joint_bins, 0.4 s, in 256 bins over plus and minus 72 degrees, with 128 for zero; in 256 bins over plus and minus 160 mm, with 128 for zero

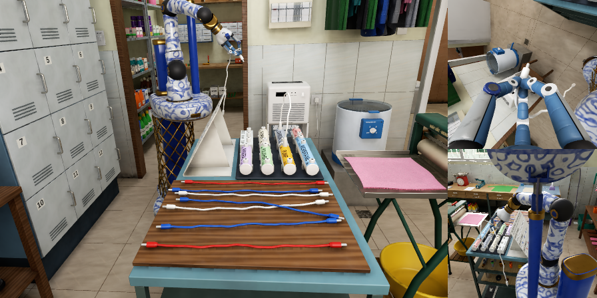R joints 1 -18 17 122 48 62 128, 334 259 1218, 14 65 -75, -60 -54 -59, 0, tips 0 -9 148, 3 2 145, -8 6 148. Torso joints 563. Base. Camera 1819 -511 1345, -85 38 -37, 42 91 -4

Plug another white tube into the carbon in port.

128 128 128 128 128 128 128 0 128 130 127 126 127 126 130 126 126 128 128 141 124
